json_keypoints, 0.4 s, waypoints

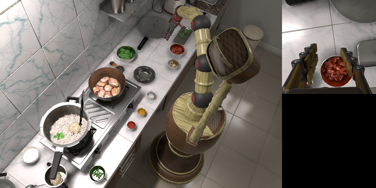R 485 -559 173, 20 -1 -98, -16 -99 -3, 54. Base. Camera 63 855 1618, 21 -48 -85, -88 -47 4
{"arm": {"points": [461.4, -558.3, 291.1, 490.9, -522.5, 174.4, 479.0, -595.5, 172.5]}, "base": [0.0, 0.0, 0.000]}

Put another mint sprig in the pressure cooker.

{"arm": {"points": [416.2, -708.5, 241.7, 446.9, -678.0, 123.8, 427.4, -749.4, 123.5]}, "base": [0.2, 0.1, 0.000]}
